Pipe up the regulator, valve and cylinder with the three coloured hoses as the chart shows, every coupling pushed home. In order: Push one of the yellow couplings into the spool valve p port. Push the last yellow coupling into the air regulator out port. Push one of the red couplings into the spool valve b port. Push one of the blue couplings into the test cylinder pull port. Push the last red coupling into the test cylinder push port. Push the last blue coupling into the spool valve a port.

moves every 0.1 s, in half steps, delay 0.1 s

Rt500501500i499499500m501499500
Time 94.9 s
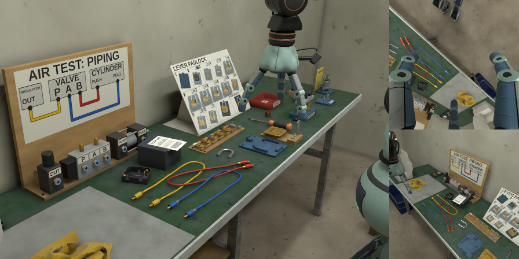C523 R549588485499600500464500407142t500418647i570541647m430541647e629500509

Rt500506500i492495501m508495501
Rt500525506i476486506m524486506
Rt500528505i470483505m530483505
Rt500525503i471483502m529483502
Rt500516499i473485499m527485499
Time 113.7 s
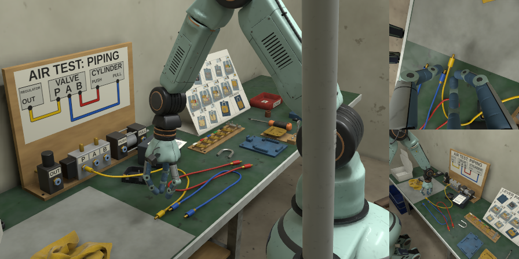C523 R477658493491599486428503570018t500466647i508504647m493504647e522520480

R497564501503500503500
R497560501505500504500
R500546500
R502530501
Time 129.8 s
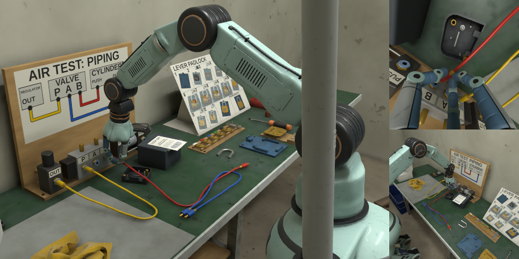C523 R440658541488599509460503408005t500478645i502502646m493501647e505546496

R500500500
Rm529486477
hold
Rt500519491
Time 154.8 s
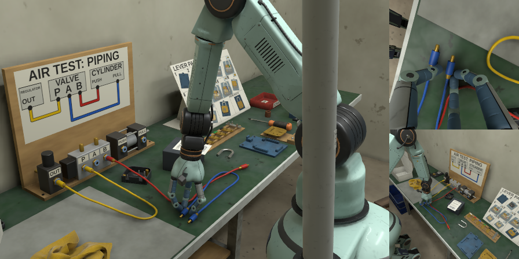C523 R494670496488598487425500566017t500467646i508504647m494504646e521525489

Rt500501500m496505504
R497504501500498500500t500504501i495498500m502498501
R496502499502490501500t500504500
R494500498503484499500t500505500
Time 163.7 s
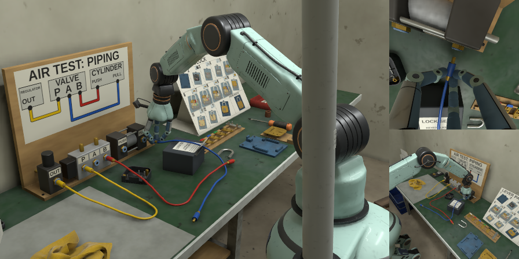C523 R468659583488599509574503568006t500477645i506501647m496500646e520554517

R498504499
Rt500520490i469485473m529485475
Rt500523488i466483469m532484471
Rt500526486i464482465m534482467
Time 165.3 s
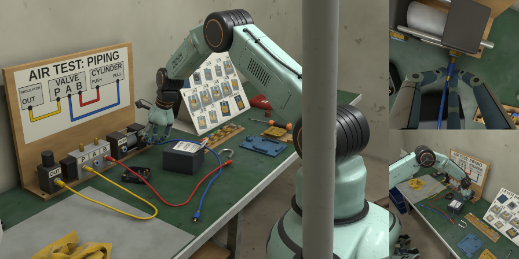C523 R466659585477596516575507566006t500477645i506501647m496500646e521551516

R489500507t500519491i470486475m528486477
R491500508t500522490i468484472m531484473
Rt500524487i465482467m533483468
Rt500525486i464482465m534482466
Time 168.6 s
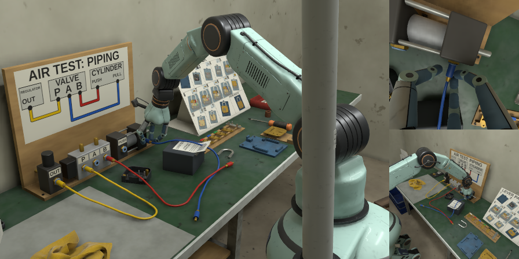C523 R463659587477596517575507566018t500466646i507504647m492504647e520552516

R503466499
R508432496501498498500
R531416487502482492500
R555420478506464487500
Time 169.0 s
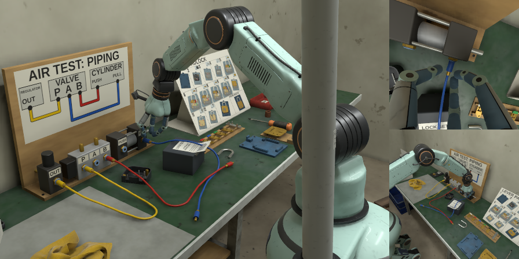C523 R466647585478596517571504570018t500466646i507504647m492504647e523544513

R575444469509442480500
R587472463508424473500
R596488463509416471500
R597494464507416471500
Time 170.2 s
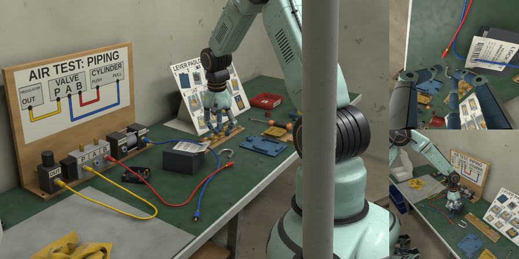C523 R525642563509599512417501556018t500466646i507504647m492504647e543518499

R519570493
R505552497
R501528498500500500500
R500508500
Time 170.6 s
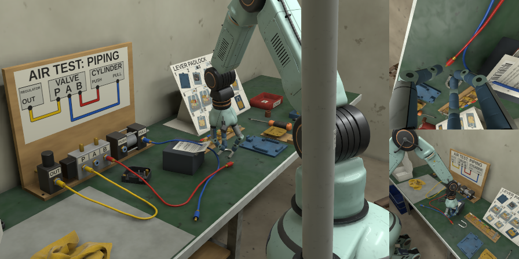C523 R527654562511599511414504551018t500466646i507504647m492504647e541524505

R500500500
R500500500
R500504500
R499528502502498501500
R499552502503498503500
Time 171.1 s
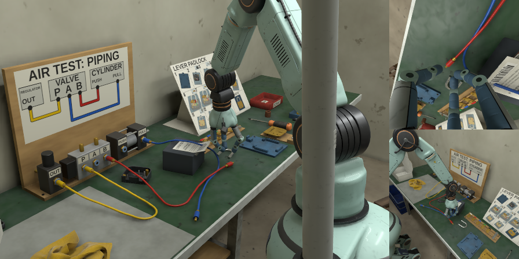C523 R527655562511599512414503551018t500466646i507504647m492504647e540525506

R499564502503498505500
R501560503503498503500
R502546501503498503500
R501530498501498503500
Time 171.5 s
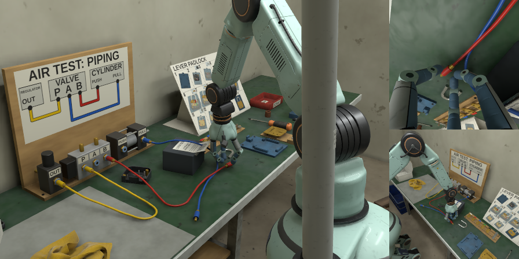C523 R527668562508599514413500550018t500466646i507504647m492504647e538532512

R501514498
hold
Rt500500501i503501502
Ri505501502
Rt500504500i497498500m506497499
R501502503t500505500
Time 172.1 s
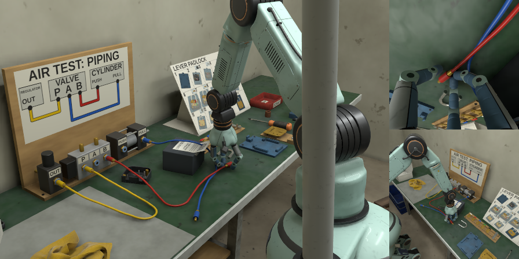C523 R527670562507599514413500549016t500467647i505504646m492504648e537533513

R501500503t500505500i497498501m506497499
Rt500505500i496498500m507497499
Rt500505500i495498499
R502506501t500505500i495498499
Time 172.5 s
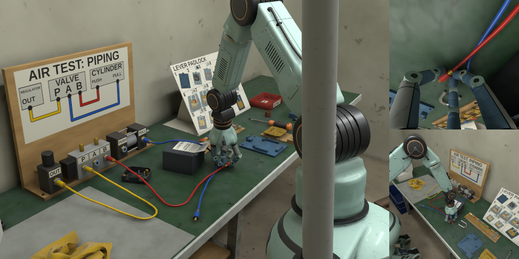C523 R527669562507599514413499549010t500474647i505502648m493502649e538532513

R502508501t500505498i491496495m512495493
Rt500517493i477488483m526487481
R502510501t500527486i466482469m537481466
R503510499t500529484i463481464m540479461
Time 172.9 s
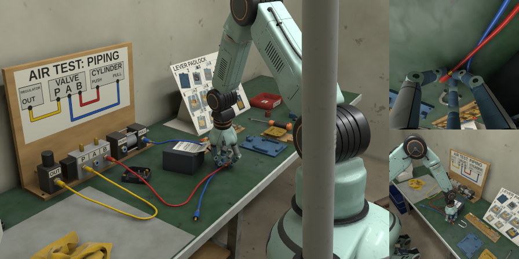C523 R527669563507599514413499549006t500477646i504500647m495501648e538532513

hold
hold
R501486496
R502460494
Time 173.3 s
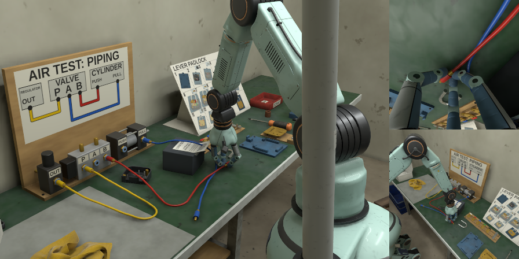C523 R527668562507599514413499549005t500477645i504500647m495501648e538532512

R498428493500494500500t500525487i466482468m537481465
R494408486500486500500t500519491i472486477m531484474
R482400478498470499500
R467398473496452501500t500522489i469484473m534482470
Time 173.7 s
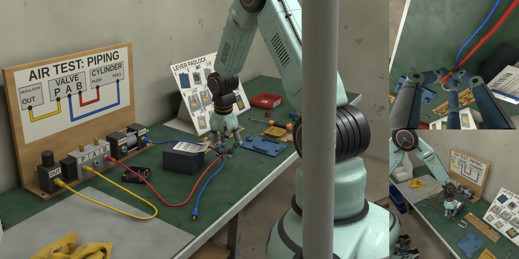C523 R525650559505599515408499538006t500477645i504500647m495501649e542520500

R443412467496444501500t500525487i466482469m537481466
R422430463496442499500t500527485i463481464m539479461
R404448465498440499500
R396464471499442502500t500527485
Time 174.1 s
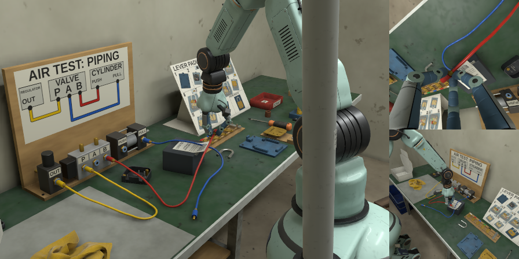C523 R509633552499599515400500495005t500477645i504500647m495501649e542512488

R390482482499442502500i464481464
R386496495499442502500
R384510507501442503500
R388522517503442503500
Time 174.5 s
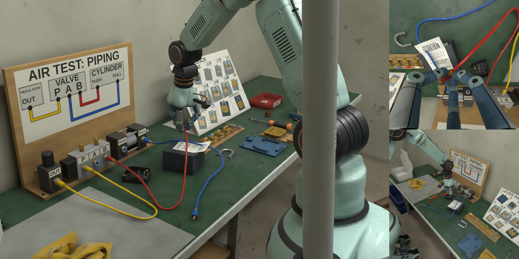C523 R484632550493599513412500453005t500477645i504500647m495501649e534517489

R390532522506442502500
R393540525506442502500
R405556522507442504500
R421570519507446504500
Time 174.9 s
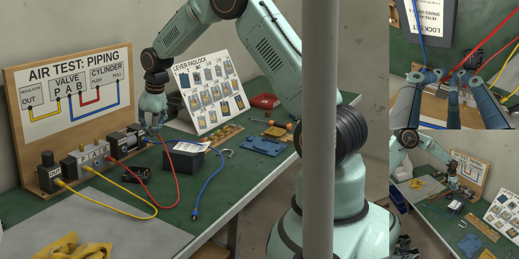C523 R459643555486598512445503416005t500477645i504500647m495501649e521530497

R448576513505462504500
R470576509505478504500
R484562510504490501500
R489540509
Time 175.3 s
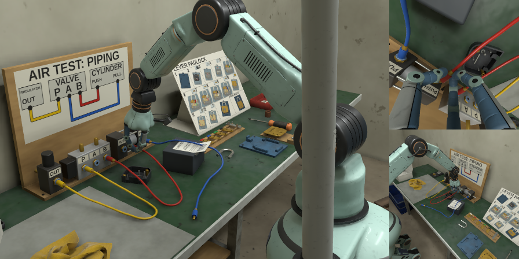C523 R452656556483598513459505409005t500477645i504500647m495501649e514542502

R494520506t500525487i466482468m537481465
R499508504t500519491i472486477m531484474
hold
hold
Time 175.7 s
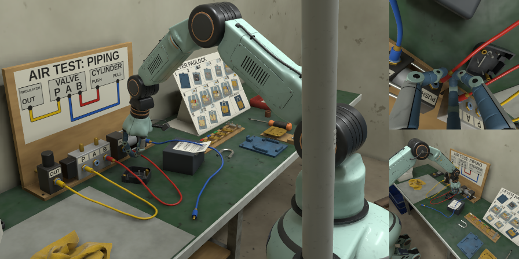C523 R451658557483598513458505409006t500477646i504500647m494501649e513544503

R500500500
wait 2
R494502506499504502500
R488504513497506501500
R486504512
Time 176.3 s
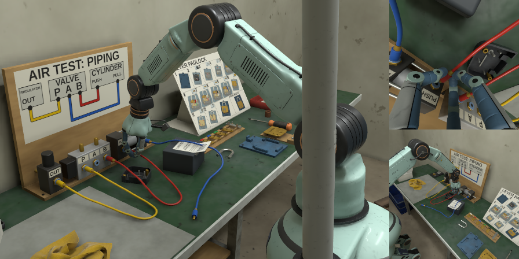C523 R450659559483598512456504410006t500477646i504500647m494501649e512546504

R488500511500502500500
R491500508
R492500506
R489500507
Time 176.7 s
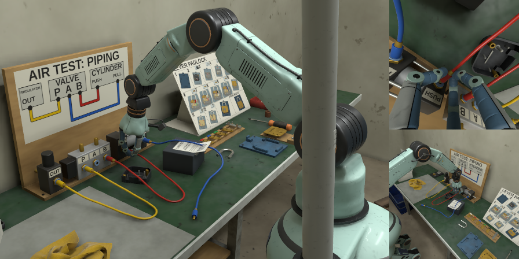C523 R448659560483598512455504411006t500477646i504500647m495501649e511548504

R489498507
R492498506t500522489i468484472m534482470
Rt500525487i465482468m537481466
Rt500527485i463481464m539479461
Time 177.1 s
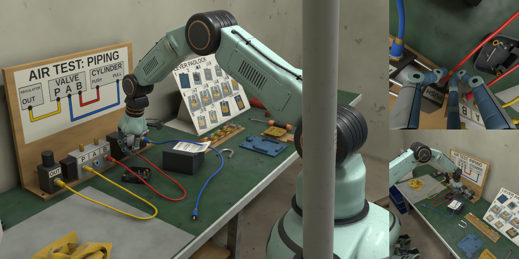C523 R447659561483598512455503411006t500477645i505500647m495501648e510549505

hold
R494500505t500532481i459479455m542477453
R481500513t500539473i455476439m547475436
R471500520t500540471i454476436m547474433
R473498519
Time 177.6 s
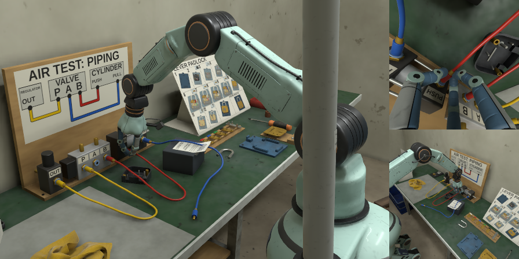C523 R446659562484598512455503411005t500478645i505500647m496501648e509552506

Ri453475435
Rt500538472i453475435
Rm546473433
Rt500523486i460479457m539477455
Rt500488499i489496492m511494490
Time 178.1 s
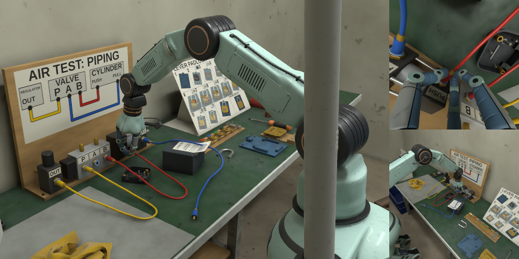C523 R445659563484598511454503411004t500479644i506501648m497502648e509552506

Rt500475499i501503499m496502499
Rt500474499
Rt500488501i496503497
Rt500506502i497500498m495503501
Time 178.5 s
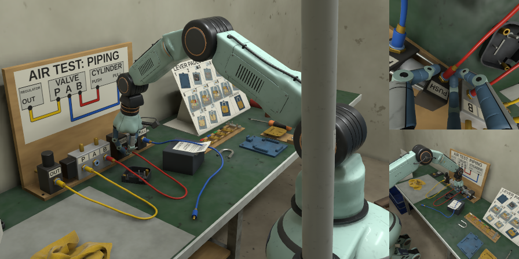C523 R443659564483598512455503411025t500455643i509505648m496503646e509553506

Rt500513502i498499499m493502501
Rt500511501m493501501
Rm493500502
Rt500503500i498498499m493499502
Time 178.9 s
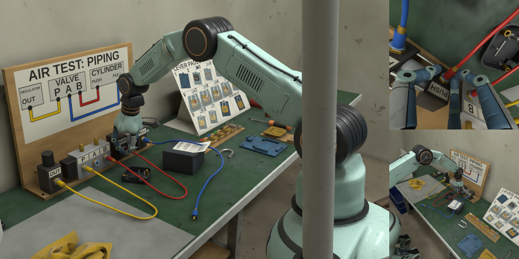C523 R443659564483598512455504411019t500467645i508505647m492506646e509553506

Ri498497499m496496502
Ri498497499m498495502
Ri498497498m501493500
R499494502m504492498
R504470499i499498499m506492496
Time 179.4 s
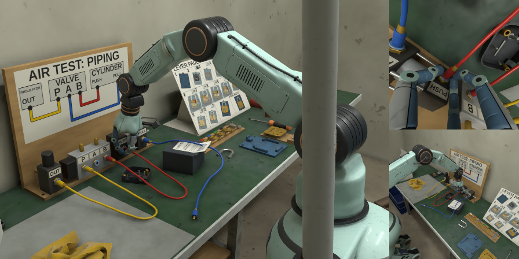C523 R443659564483598512455504411015t500469645i506503646m492503648e509553506

R514444490497504501500i500499500m506493495
R535442461492520499500i500501500m504497495
R555458431485538500500t500499501i500502501m501503499
R567476414484548499500t500498501i499502500m498506501
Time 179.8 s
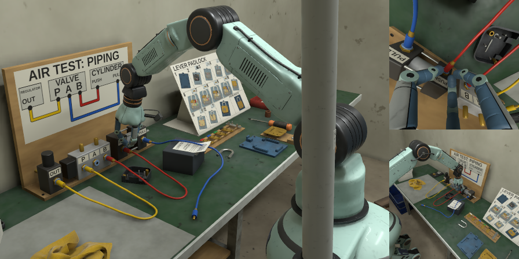C523 R448649558484598510446500416014t500468645i508503647m496498644e514540501

R573486408482554496500m498505502
R574492406480556496500
R574494406479556493500m499502501
R576494405480556491500
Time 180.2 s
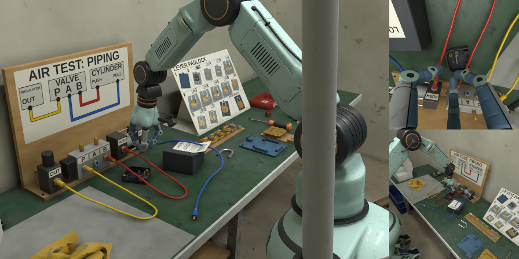C523 R466646535488599502415491449017t500467646i508504647m493503646e522526492

R574494404482556492500
R574496404482558490500
R574496406482556490500
R576504407483556488500
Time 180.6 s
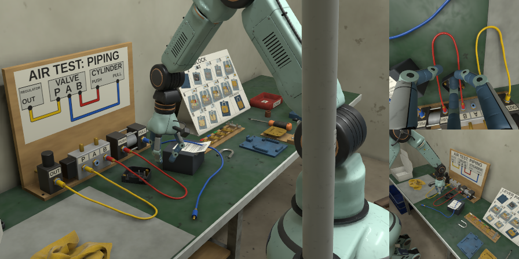C523 R480645517492600495402491485018t500467646i508504647m492504646e530516483

R573514410485556487500
R560528423487550488500
R549536438488540490500
R537536455492526493500
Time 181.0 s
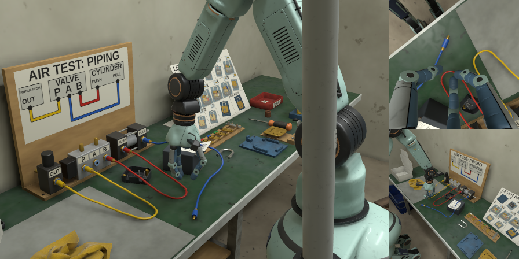C523 R495649499496599487403500524018t500467646i508504647m492504646e533513480

R524526470495514494500
R514514483
hold
R500500500
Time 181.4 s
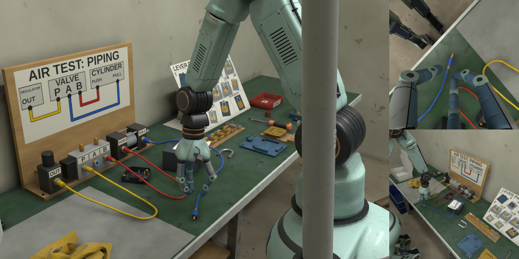C523 R500654493498599484406503533018t500467646i508504647m492504646e531514480

hold
R500504500
R500528500499500502500
R500552500499500504500
R500562500501500504500
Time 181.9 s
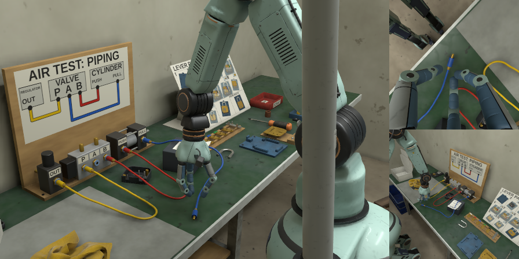C523 R500658493497599484406503533018t500467646i508504647m492504646e527518484

R500558500501500504500
R501544498501500504500
R500528500
R500514500
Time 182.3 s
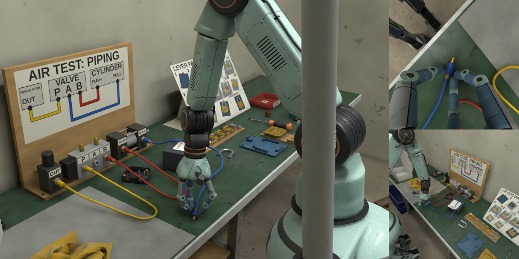C523 R499669493494599484406500533018t500467646i508504647m492504646e521524489

Rm500501501
Rt500499501m499502502
Rm498502503
Rt500504500i496498500m503499501
R498502499t500505500
R496500499t500505500
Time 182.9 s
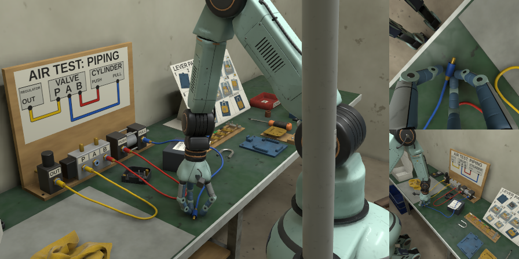C523 R499670493494599485406500533013t500470646i508503648m495502646e521524489

Rt500505500
R498502499t500505500
R500504500t500505500
R498506499t500510496i483492490m514494491
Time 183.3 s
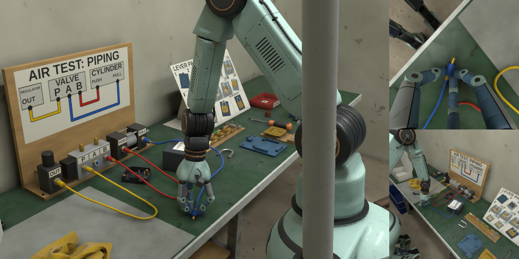C523 R499670493494599485406500533010t500474647i508503648m495501647e521524489

R498506499t500520490i471485477m526486479
R498508499t500528484i463481464m534482467
Rt500526485
Rt500526486i464482466
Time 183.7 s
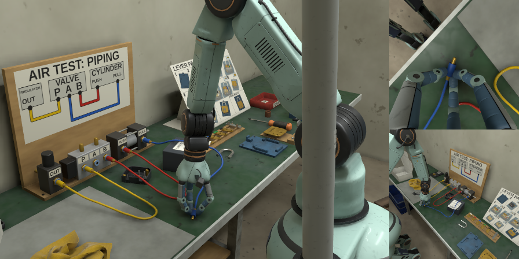C523 R499670493494599484406500533005t500478645i506501647m496501646e521525489

hold
hold
R502482501
R503456503
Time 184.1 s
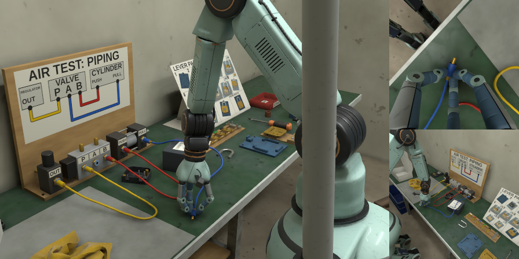C523 R499669493494599484406500533005t500478645i506501647m496501646e522523488

R510430509500504500500t500523488i466483469m531483471
R515414517501512498500t500517492i472486478m525487480
R520402523501522498500t500519491i470485476m527486478
R521396528501530496500t500522489i467484472m530484474
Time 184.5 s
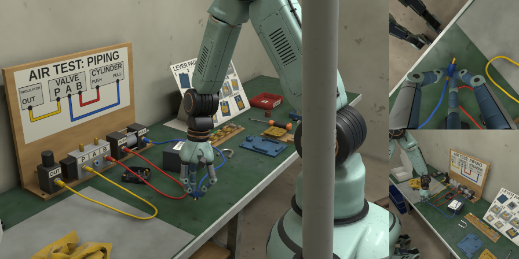C523 R502650497493599485409500541006t500477645i506501647m496501646e536511480

R519394531501534496500t500525487i465482467m532483469
R518394537501534496500t500526486i464481465m534482467
R515396540499534496500
R512396542499534497500
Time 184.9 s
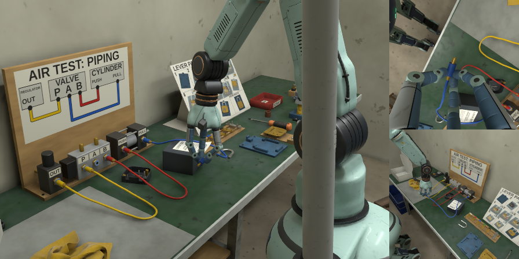C523 R506627505491599488423501563005t500478645i506501647m497501646e552503468

R509398545501534498500
R508398547501534498500
R506402548499532497500
R503400551499534497500
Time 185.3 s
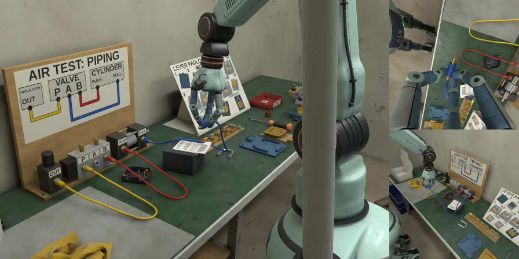C523 R508605515489599490441502581005t500478645i506501647m497501646e560500460

R499400550501534498500
R496400551501534498500
R492402552501534498500
R487404555499534497500
